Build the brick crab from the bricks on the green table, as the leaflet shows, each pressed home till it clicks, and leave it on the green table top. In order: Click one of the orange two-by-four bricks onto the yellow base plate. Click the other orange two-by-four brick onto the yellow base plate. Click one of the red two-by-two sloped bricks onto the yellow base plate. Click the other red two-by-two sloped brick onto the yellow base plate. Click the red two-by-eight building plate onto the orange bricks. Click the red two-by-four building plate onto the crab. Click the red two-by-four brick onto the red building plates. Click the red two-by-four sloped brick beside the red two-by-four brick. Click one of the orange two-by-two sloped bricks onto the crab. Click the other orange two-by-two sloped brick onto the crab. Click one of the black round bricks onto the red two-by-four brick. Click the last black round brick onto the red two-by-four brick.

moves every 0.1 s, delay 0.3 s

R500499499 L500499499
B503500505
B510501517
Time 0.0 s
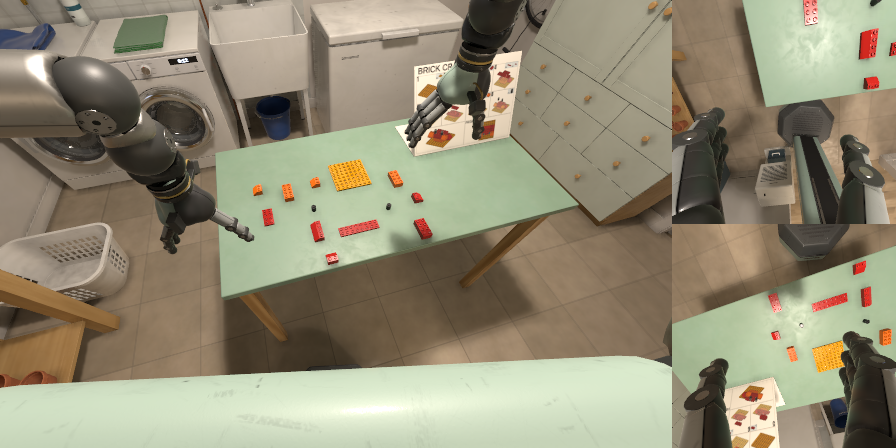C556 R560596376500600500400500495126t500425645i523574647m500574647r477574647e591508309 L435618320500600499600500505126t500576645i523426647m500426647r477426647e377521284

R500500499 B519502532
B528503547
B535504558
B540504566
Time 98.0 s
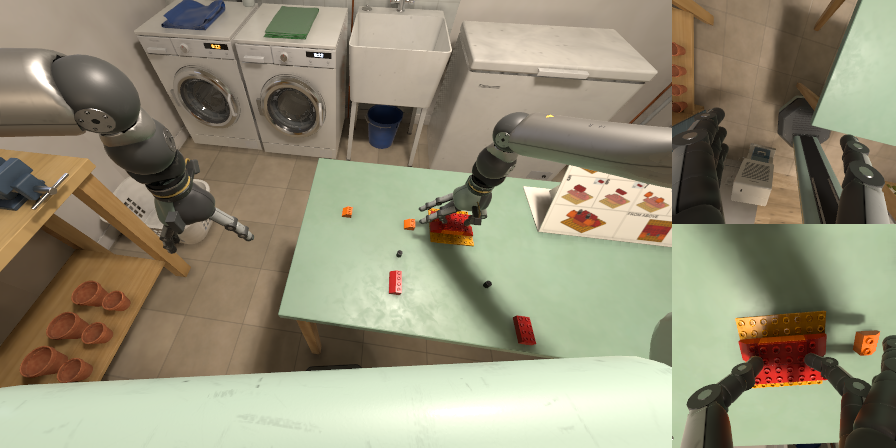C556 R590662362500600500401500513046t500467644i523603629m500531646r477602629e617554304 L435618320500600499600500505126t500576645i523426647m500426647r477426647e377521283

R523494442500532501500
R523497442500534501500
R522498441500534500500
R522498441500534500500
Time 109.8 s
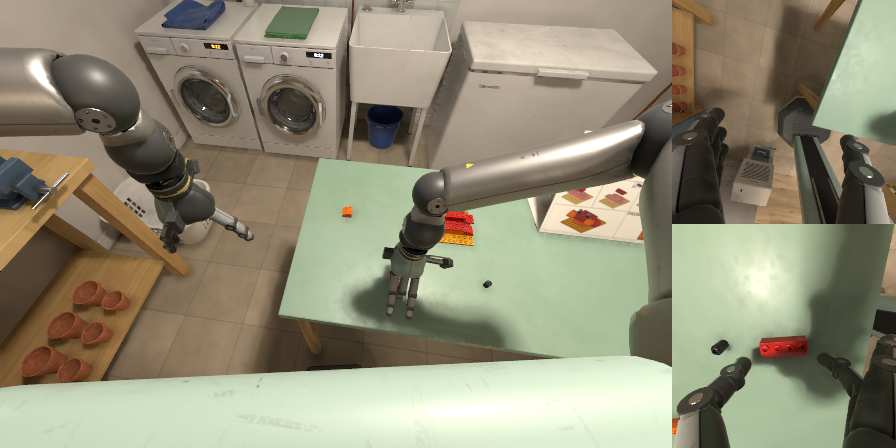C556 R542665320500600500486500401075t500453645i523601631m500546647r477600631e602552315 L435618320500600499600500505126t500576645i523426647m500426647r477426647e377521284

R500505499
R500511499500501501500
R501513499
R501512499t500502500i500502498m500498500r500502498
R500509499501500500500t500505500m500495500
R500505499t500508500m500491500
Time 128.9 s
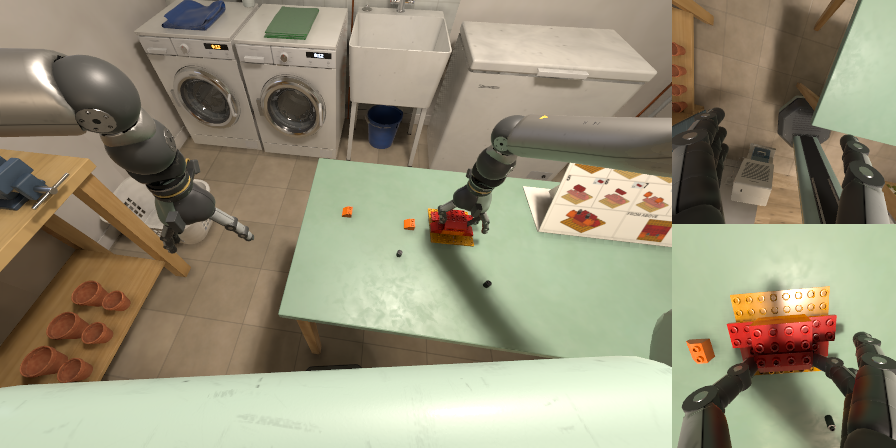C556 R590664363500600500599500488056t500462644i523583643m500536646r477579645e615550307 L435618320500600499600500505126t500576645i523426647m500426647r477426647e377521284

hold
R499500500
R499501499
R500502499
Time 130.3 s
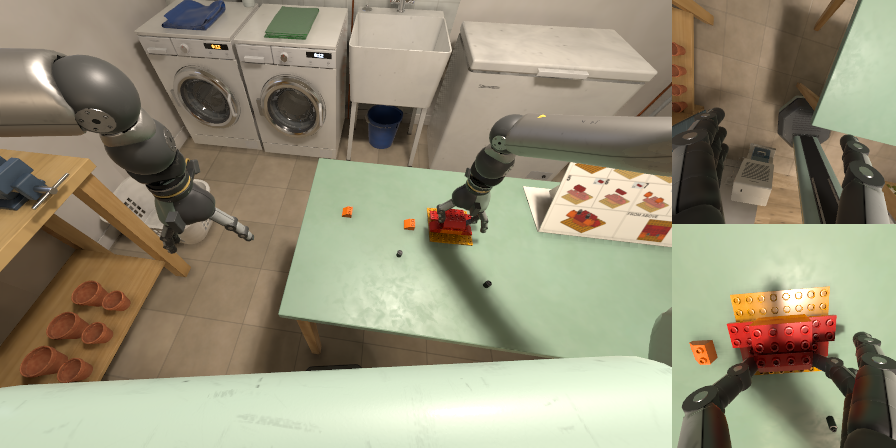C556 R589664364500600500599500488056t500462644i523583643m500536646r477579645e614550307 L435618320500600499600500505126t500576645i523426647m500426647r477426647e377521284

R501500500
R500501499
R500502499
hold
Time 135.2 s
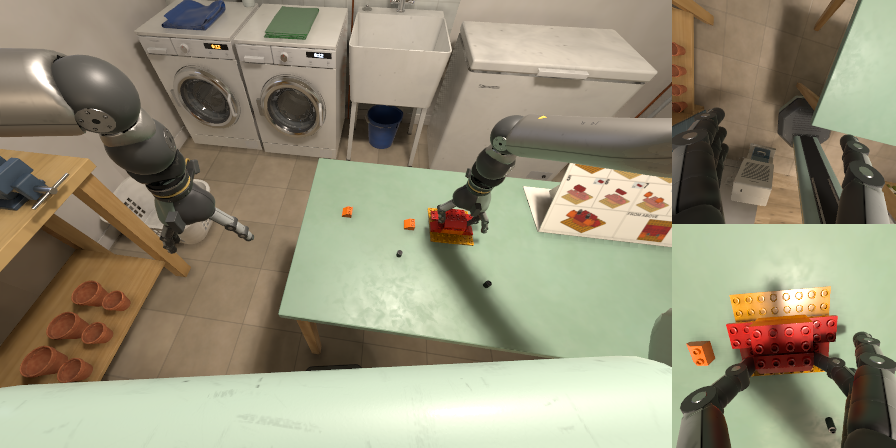C556 R590665364500600500599500488061t500460644i523583643m500539646r477579645e614551307 L435618320500600499600500505126t500576645i523426647m500426647r477426647e377521284

R500499499i500513490m500501500r500513491
Rr500512492
R500498499i500507494r500509493
Rr500507495
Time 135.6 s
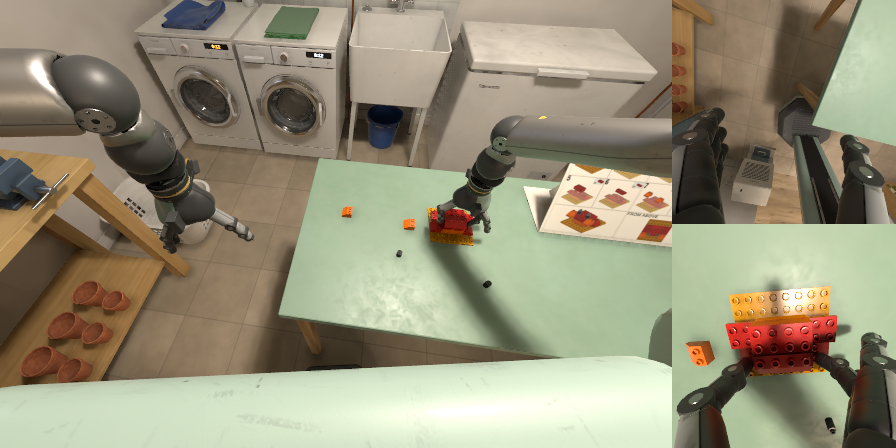C556 R590665364500600500599500488071t500455644i523592638m500544646r477589639e614551307 L435618320500600499600500505126t500576645i523426647m500426647r477426647e377521284

Ri500506495
Ri500506495
Ri500506495
R500498499i500504496r500501499
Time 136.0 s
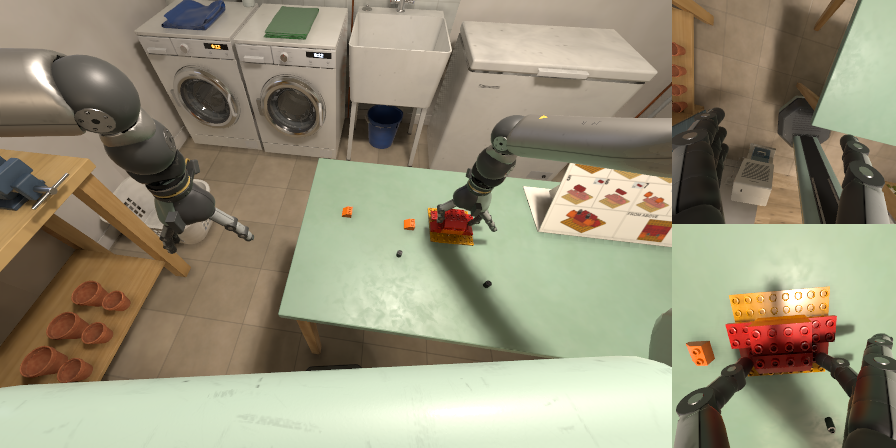C556 R590664364500600500599500488071t500455644i523596635m500544646r477601631e614550307 L435618320500600499600500505126t500576645i523426647m500426647r477426647e377521283

R500493499
R500486499t500502500i500501499m500499500
R500484498t500505500m500495500
R500486498t500508500m500492500
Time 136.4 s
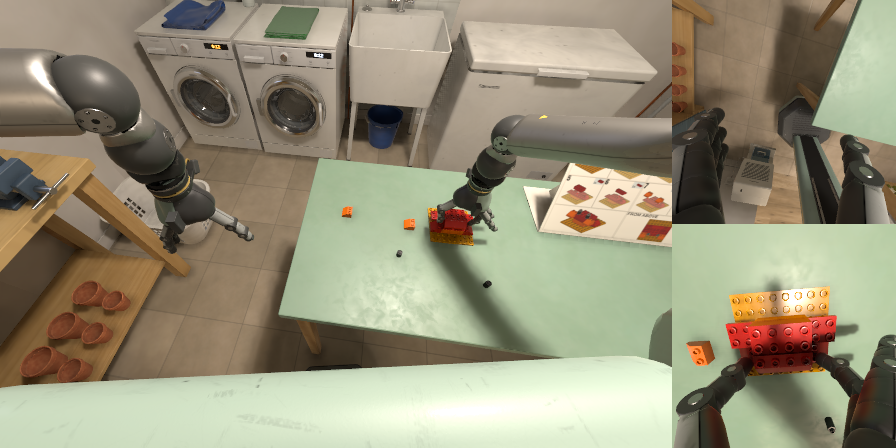C556 R590664364500600500599500488071t500455644i523601630m500544646r477601631e614550307 L435618320500600499600500505126t500576645i523426647m500426647r477426647e377521284

R501490498t500511500m500489500
R500493499t500512500m500488500
R500496499t500512500m500488500
R500497499t500511500m500488500
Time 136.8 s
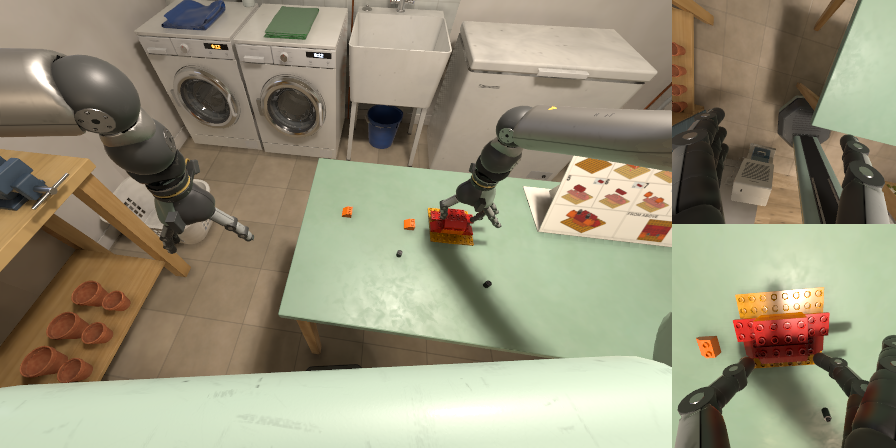C556 R590659364500600500599500488064t500458644i523603629m500540646r477601631e616548306 L435618320500600499600500505126t500576645i523426647m500426647r477426647e377521284

Rt500511500m500488500
R499498499t500511500m500489500
Rt500510500m500495500
R500498499t500504500m500495500
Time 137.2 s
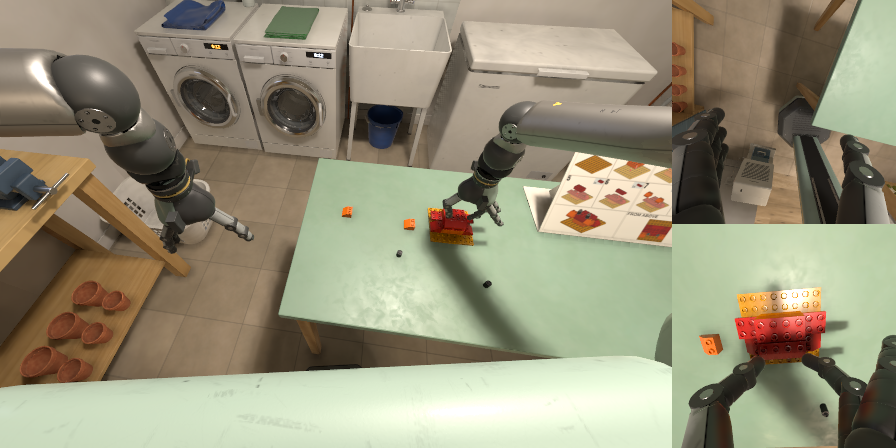C556 R590657364500600500599500488038t500470645i523603629m500526646r477601631e616547305 L435618320500600499600500505126t500576645i523426647m500426647r477426647e377521283

Rt500504500
Rt500503499i500499501m500493498r500501499
R500500499t500500501i500500499m500499500r500502498
R499501499t500501500i500500499m500499500
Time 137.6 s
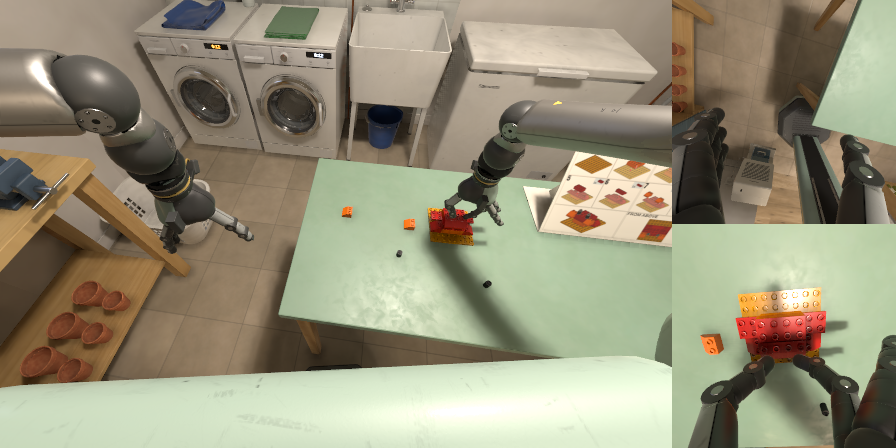C556 R590657364500600500599500488019t500481645i523603629m500517646r477601631e616546305 L435618320500600499600500505126t500576645i523426647m500426647r477426647e377521284

Rt500505498i500498502m500492497r500500499
R500501499t500501500i500501499m500501500r500502498
R500501499r500504497
R500502498t500499501m500505502r500504496
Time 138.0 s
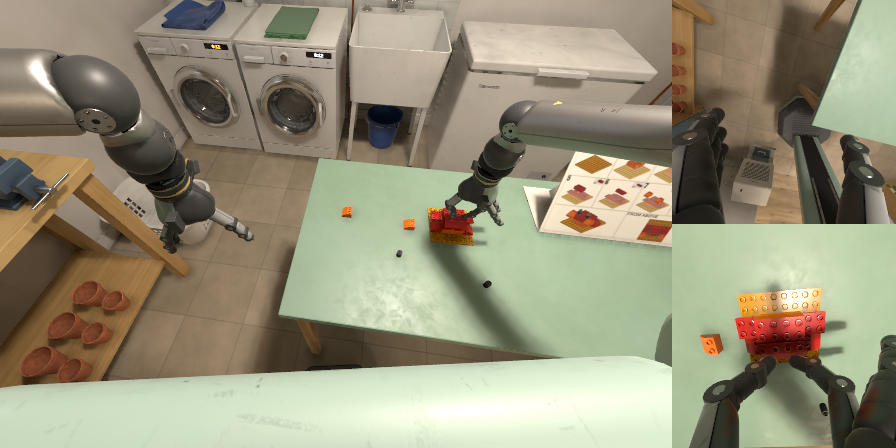C556 R590657364500600500599500488014t500482645i523601630m500514646r477601631e616547305 L435618320500600499600500505126t500576645i523426647m500426647r477426647e377521284

R500503499
R500504499i500502498r500501499
R499505499i500502498
R499505499
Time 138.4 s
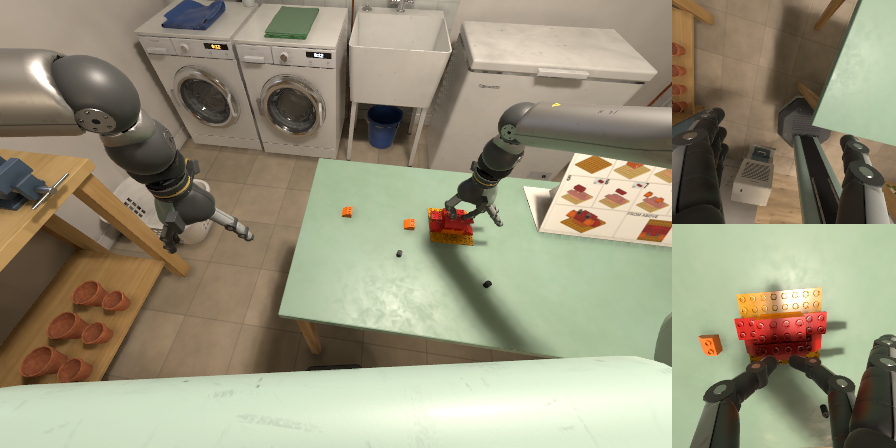C556 R590658364500600500599500488012t500483645i523599632m500514646r477601630e616547305 L435618320500600499600500505126t500576645i523426647m500426647r477426647e377521284

R500507499
R500509499i500502498
R501513498m500502501
R501517498t500498501
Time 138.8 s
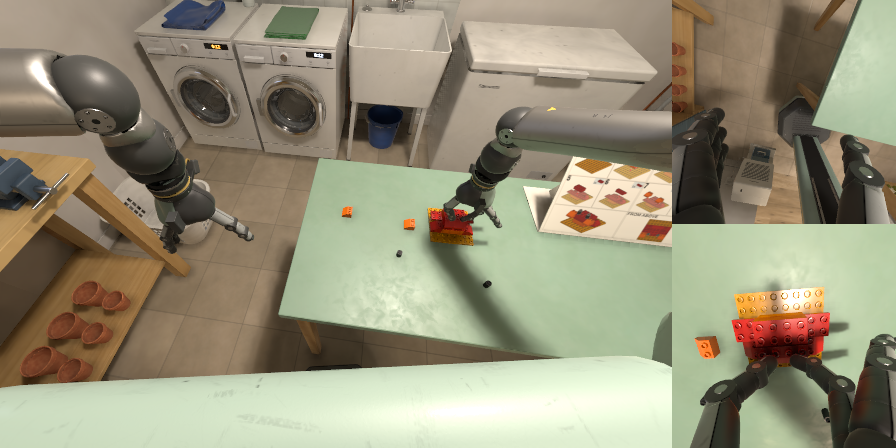C556 R590660364500600500599500488012t500484644i523597634m500514646r477603629e616548306 L435618320500600499600500505126t500576645i523426647m500426647r477426647e377521284

R501516498t500497502i500504497m500502502
Rt500498501i500507494m500500501
Rt500502500i500505496m500493499r500497503
Rt500506498i500499500m500487496r500494505
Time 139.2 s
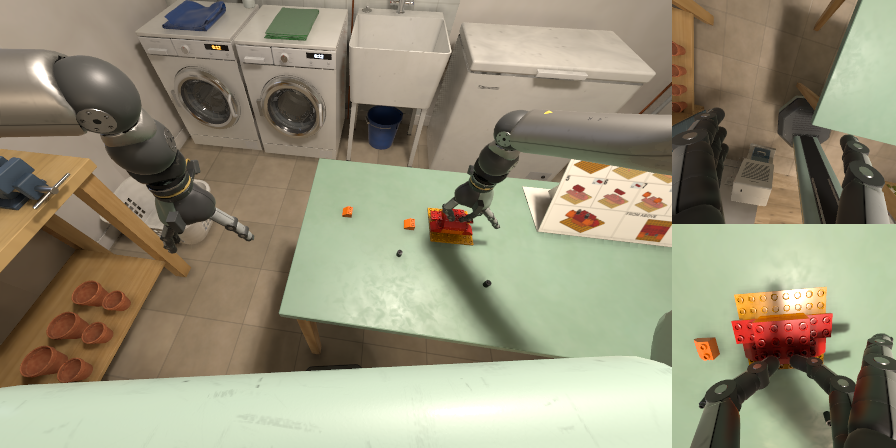C556 R590662365500600501599500488011t500486643i523595635m500514645r477603629e616550308 L436618321500600500600500505126t500576645i523426647m500426647r477426647e377521285

Rt500509497i500496503m500483494
R502511498t500506499i500497502m500486496r500497502
R501505498t500499501i500503498m500495500r500502498
R501497498t500494503i500506495m500503502r500505496
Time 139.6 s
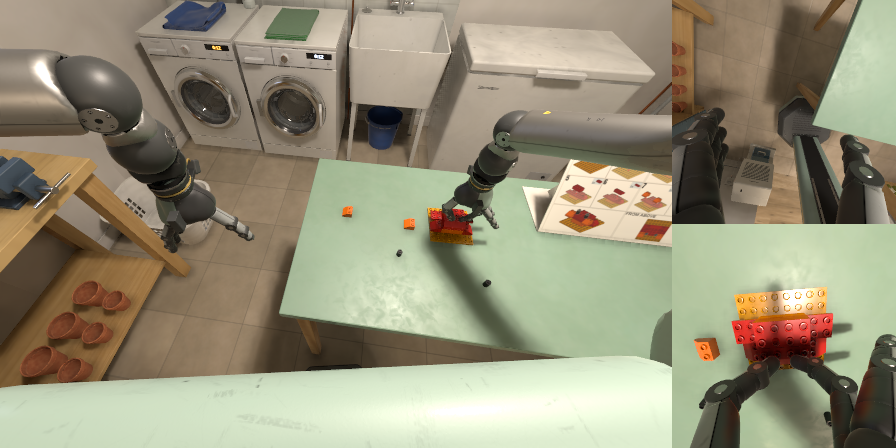C556 R590662366500600501599500488010t500486643i523599632m500515645r477601631e616550308 L436618321500600499600500505126t500576645i523426647m500426647r477426647e377521286

R500489499t500493503m500505502r500505496
R487484501500505500500t500492503m500506502
R470485503500512500500t500495501i500503497m500503501
R454489507501520500500t500498500
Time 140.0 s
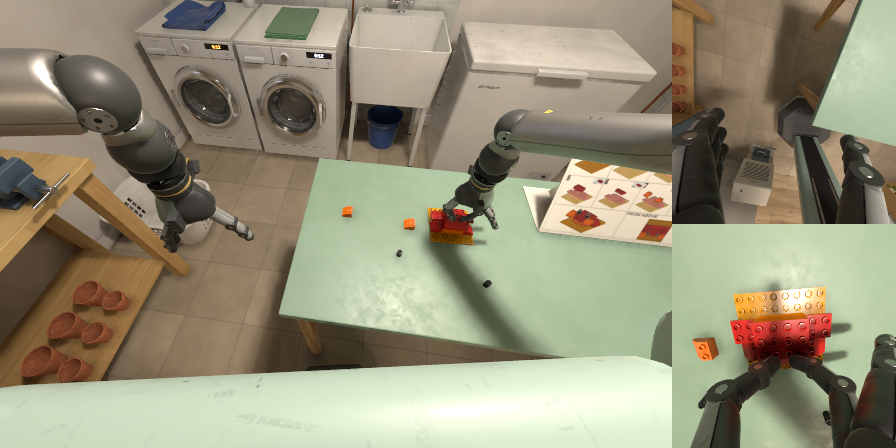C556 R590661364500600500599500488009t500487643i523600632m500513645r477599632e615549307 L435618320500600499600500505126t500576645i523426647m500426647r477426647e377521284

R444493510500527500500
R438496512500531500500
R437498513500534500500e456508527
R439499511500535500500
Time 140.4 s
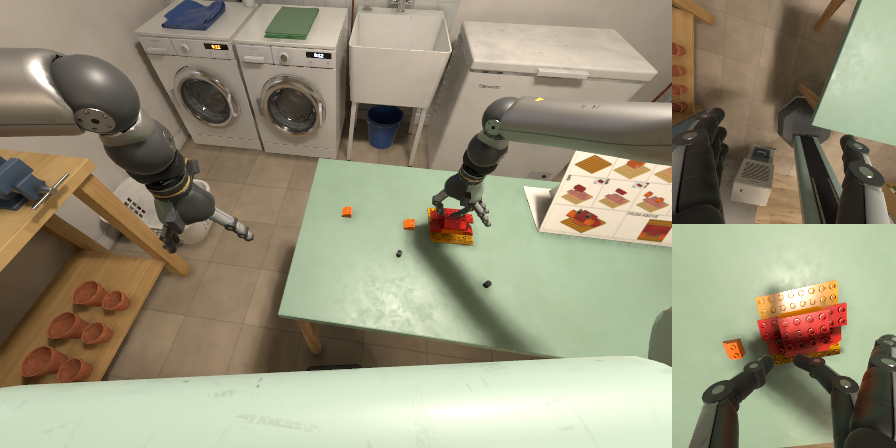C556 R579656366500600501596500471020t500480645i523600631m500518647r477602630e611548310 L435618320500600499600500505126t500576645i523426647m500426647r477426647e376521284

R438499511500534501500
R438501511500534501500
R438502511500535500500e441511515
R442503510500534500500e439508513
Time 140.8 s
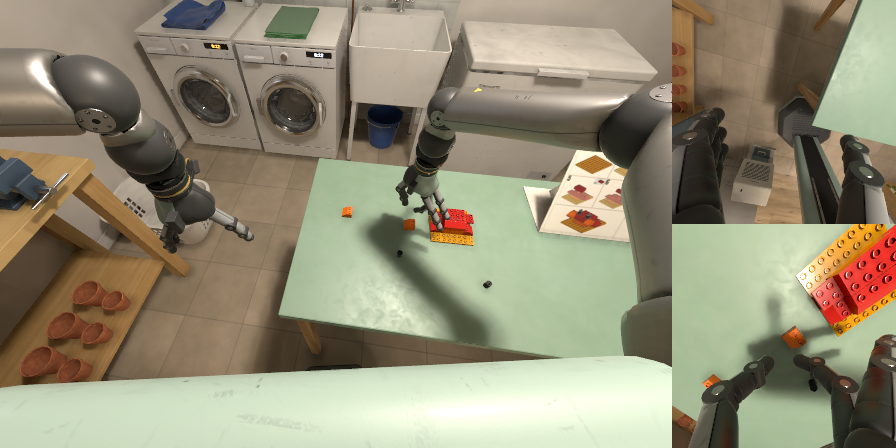C556 R552655372501600500570500429020t500480645i523600631m500518647r477602630e594551319 L435618320500600499600500505126t500576645i523426647m500426647r477426647e377521283

R445504510500534500500e439509506
R458508508501530500500
R471511505501524500500
R486512502500516500500
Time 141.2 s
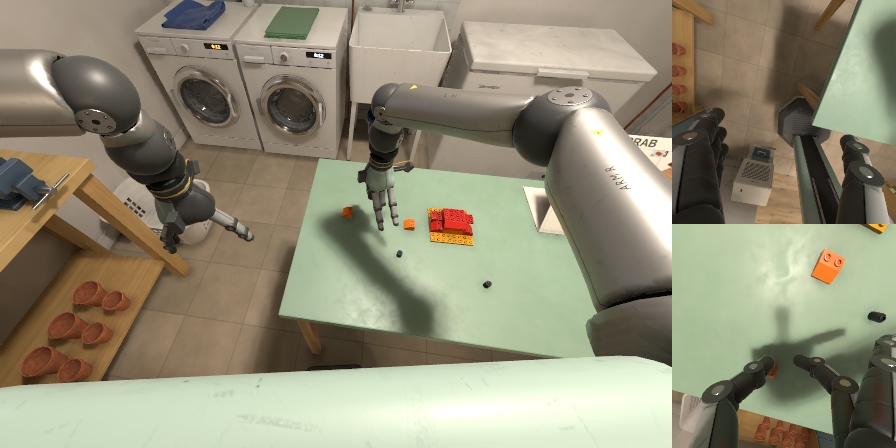C556 R525656377500600500526500403020t500480645i523600631m500518647r477602630e570556326 L435618320500600499600500505126t500576645i523426647m500426647r477426647e377521283

R496508500500509501500
R501505499
R502501499501501500500
hold
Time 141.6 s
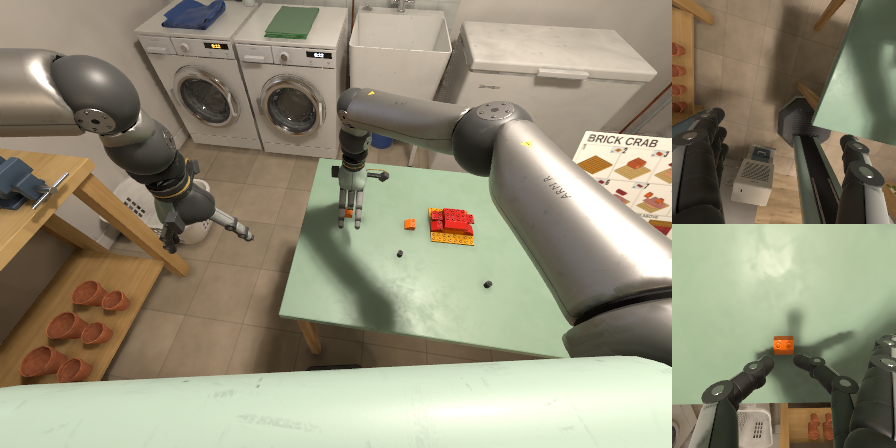C556 R512660380501600499490500401020t500480645i523600631m500518647r477602630e553561326 L436618320500600499600500505126t500576645i523426647m500426647r477426647e377521283

hold
R501499498
hold
hold
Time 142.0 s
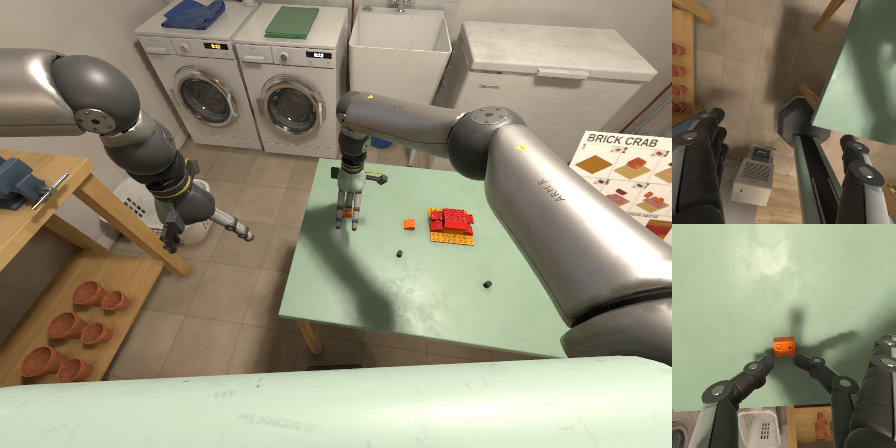C556 R511662380501600500486500401020t500480645i523600631m500518647r477602630e553563325 L435618320500600499600500505126t500576645i523426647m500426647r477426647e377521283

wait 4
R502499498
hold
hold
hold
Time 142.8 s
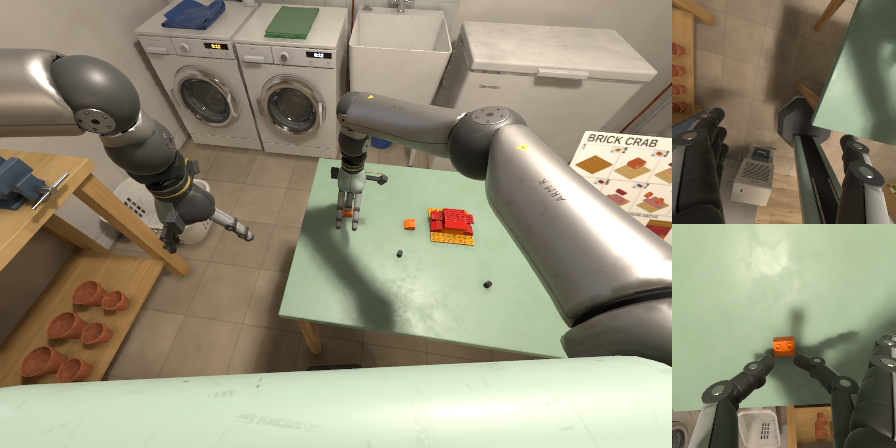C556 R511662380501600500486500401020t500480645i523600631m500518647r477602630e553562326 L435618320500600499600500505126t500576645i523426647m500426647r477426647e377521283

R502505498
R502511497500500501500
R502514497
R503513498t500502500i500502498m500498500
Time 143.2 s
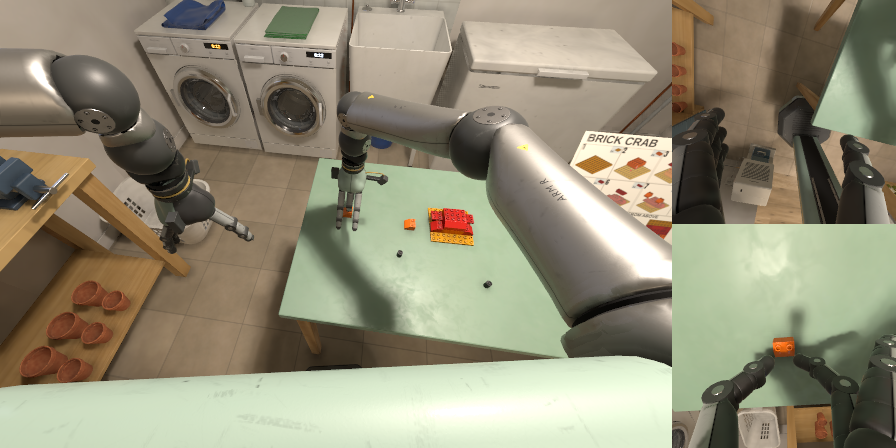C556 R512662380501600500486500401020t500480645i523600631m500518647r477602630e553562326 L435618320500600499600500505126t500576645i523426647m500426647r477426647e377521283

R501509498t500505500m500495500
R501505498m500495500
Rt500505500i500503497m500494500
Rt500505500m500499500
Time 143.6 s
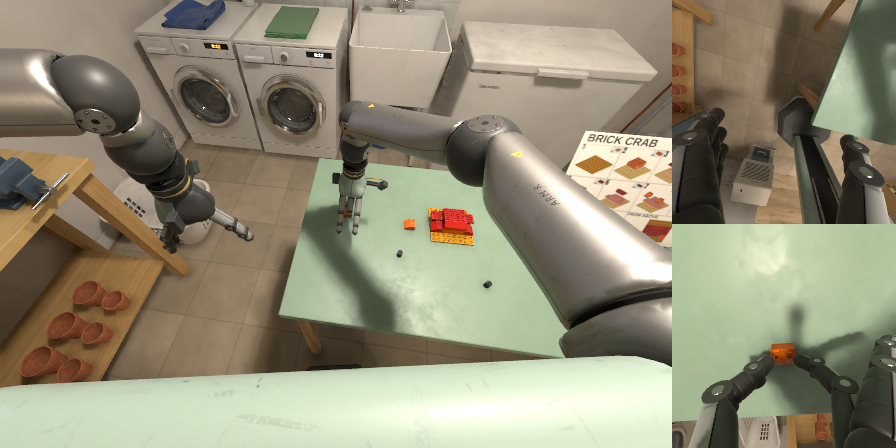C556 R512667379500600500486500401019t500480645i523600631m500518647r477602630e553566325 L435618320500600499600500505126t500576645i523426647m500426647r477426647e377521283

Rt500506500
hold
Rt500507499
R501501497t500507499
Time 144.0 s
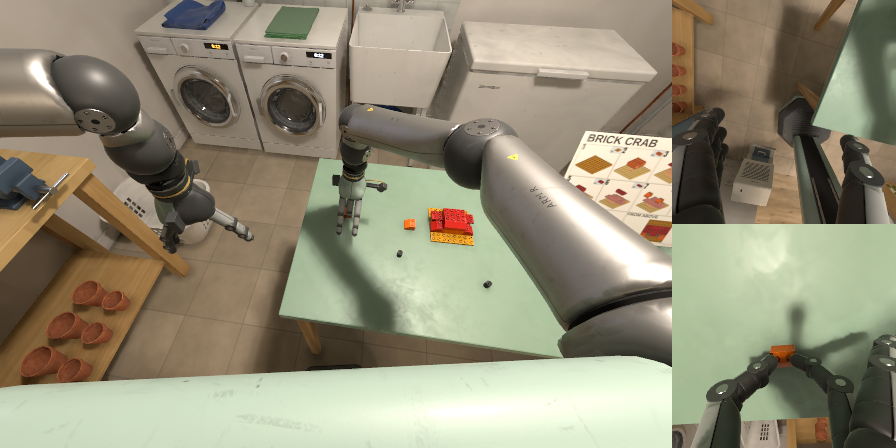C556 R512668379500600500486500401012t500485645i523599632m500515647r477602630e552567325 L436618320500600499600500505126t500576645i523426647m500426647r477426647e377521284

hold
Rt500502499m500495498
Rt500505498i500502498m500490497r500498502
Rt500508496i500498501m500486494r500494505
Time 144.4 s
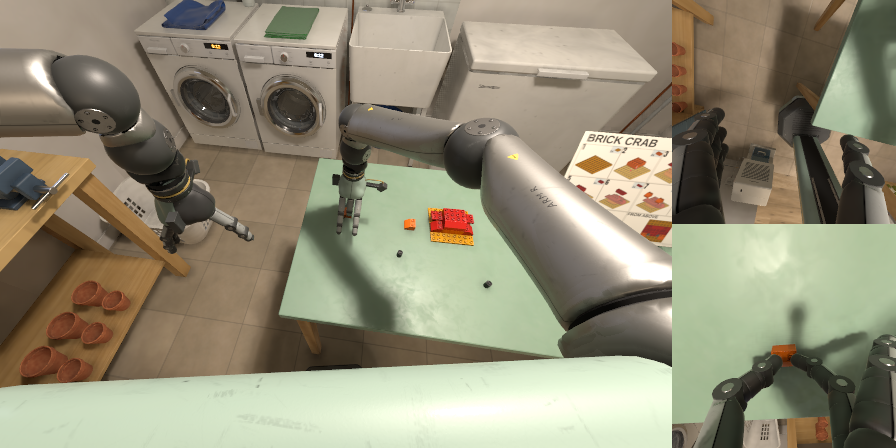C556 R512668380500600500486500401008t500489645i523599632m500515647r477602630e552566325 L436618320500600499600500505126t500576645i523426647m500426647r477426647e377521284

R502501497i500495504m500485494
R502496497t500509496i500494504r500494505
R503489497500501500500i500496503r500494505
R508477498500507500500i500498502r500493505
R516469498500513500500e520482503
R531469497500521500500e532475502
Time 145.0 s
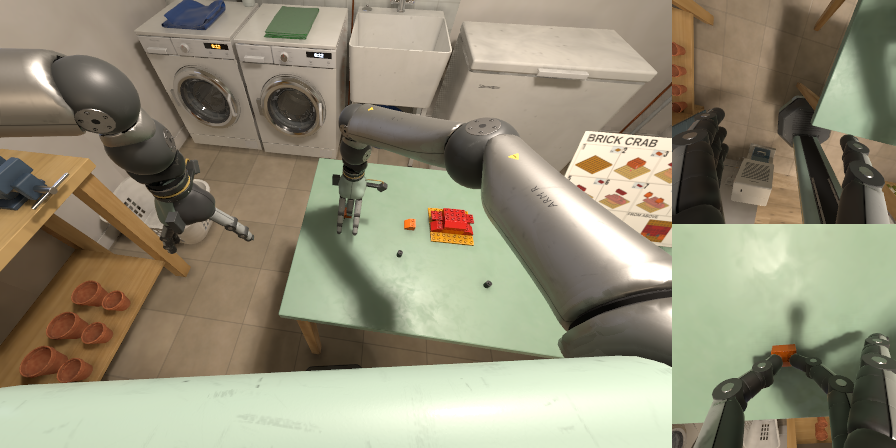C556 R512668379500600500486500401007t500489645i523592638m500514647r477597634e553566325 L436618320500600499600500505126t500576645i523426647m500426647r477426647e377521283

R545472495500527500500i500499500r500495503e542473500
R553479495499531501500i500498501r500495503e545479496
R555485495499533501500i500497502r500495503e543485493
R556488495499534500500i500495503r500496502e540488491
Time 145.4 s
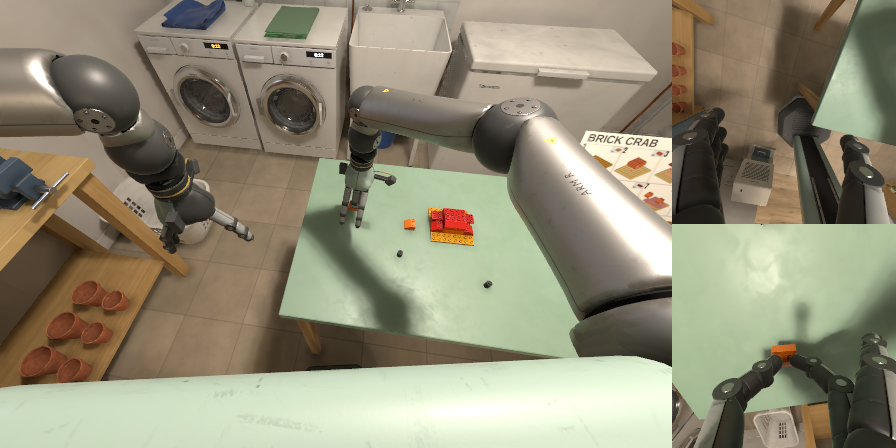C556 R519657379500600501467501405007t500489645i523589640m500514647r477590639e564558326 L436618320500600499600500505126t500576645i523426647m500426647r477426647e377521283

R556491495499533500500e538493489
R556494495500533500500i500498501r500497501e537498486
R556497495500533499500i500499501r500497501e532495487
R555500495499534500500i500499501r500497502e528498487
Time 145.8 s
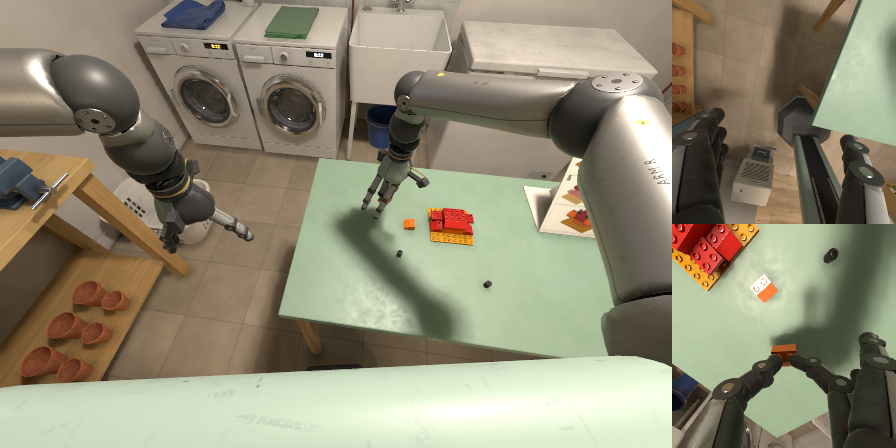C556 R542649377500600500427500432007t500489645i523587641m500514647r477585642e584550323 L435618320500600499600500505126t500576645i523426647m500426647r477426647e377521283

R548501496499532500500i500499500r500496502e522504488
R539505496500528500500i500503498e517507490 Le502500502
R527507497500521500500i500503498r500499500
R514507499500514500500i500499500r500499500
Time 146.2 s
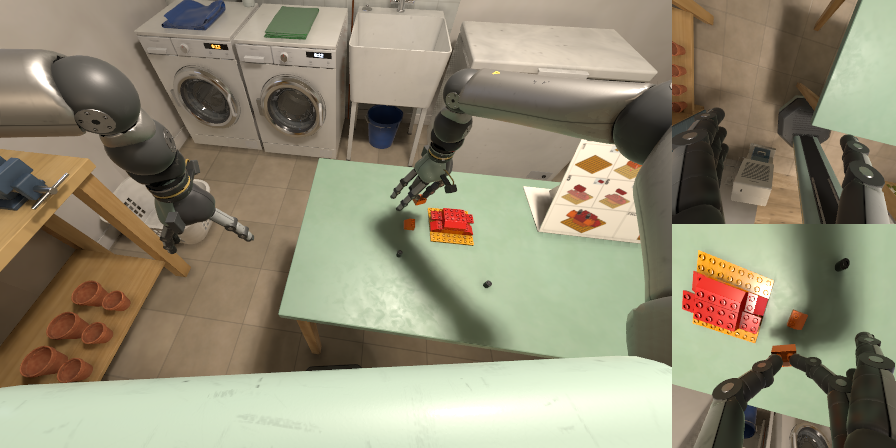C556 R566648376500600500403500476007t500489645i523585643m500514647r477581644e600548317 L435618320500600499600500505126t500576645i523426647m500426647r477426647e377521283

R504509498500508499500i500498501
hold
Ri500497501
hold
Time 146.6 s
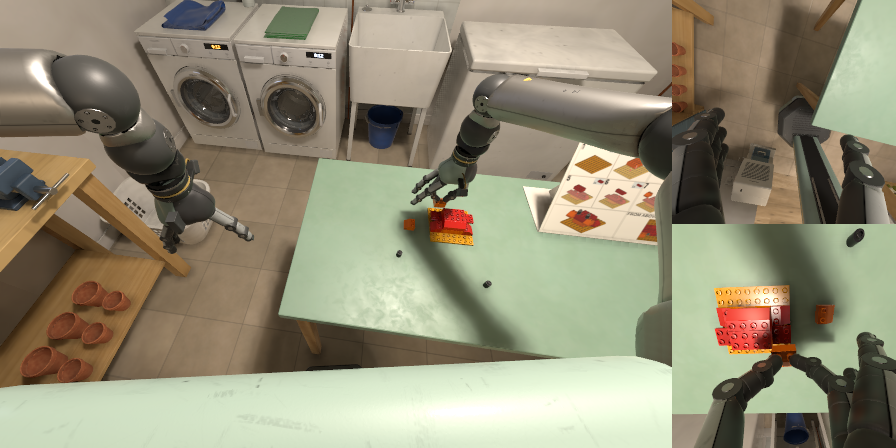C556 R578652375500600499400500509007t500489645i523585642m500514647r477578645e606551313 L435618320500600499600500505126t500576645i523426647m500426647r477426647e376521284

hold
Ri500497501
hold
hold
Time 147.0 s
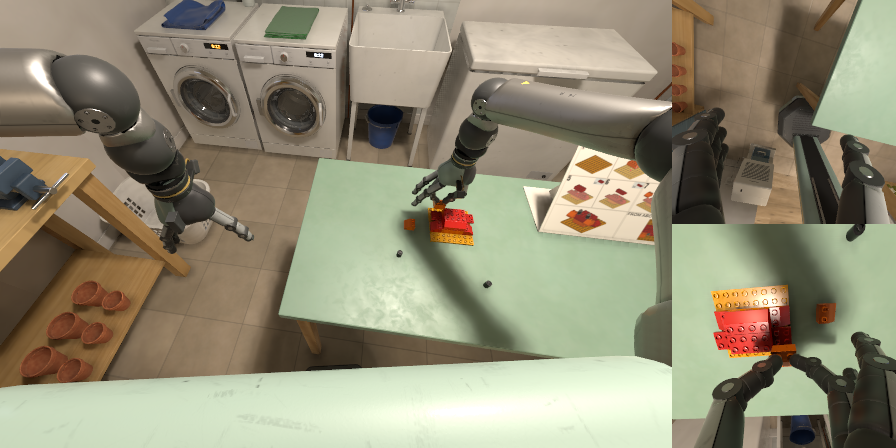C556 R578653375501600500401501512007t500489645i523580644m500514647r477577645e606552313 L435618320500600499600500505126t500576645i523426647m500426647r477426647e377521283

hold
hold
R499499499
hold
R499499499
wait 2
R500501498500501501500
